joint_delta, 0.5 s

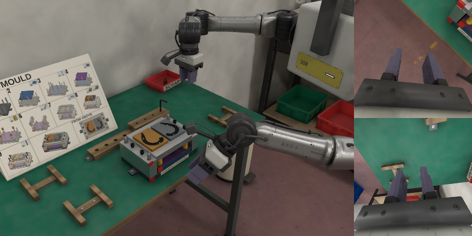R joints 86 44 -75 103 90 -102 43, 525 -214 189, 0 1 -100, 27 -96 0, 28. L joints 73 32 -67 76 58 -62 0, 735 182 134, 61 -22 -76, -59 -77 -25, 42. Torso joints 267. Base. Camera 1096 728 754, -40 -72 -56, -88 48 1

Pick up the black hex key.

R500499500497501499498500 L553528495532675137655486 B500500500
